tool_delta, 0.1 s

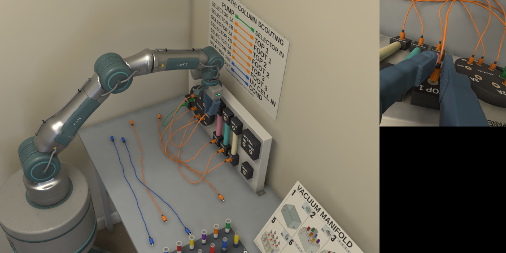R 80 1205 1373, 0 100 -1, -47 0 88, 11. Base. Camera 1451, 0 69 73, 100 0 0

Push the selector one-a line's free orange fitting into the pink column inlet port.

R495500500500500500495 B500500500
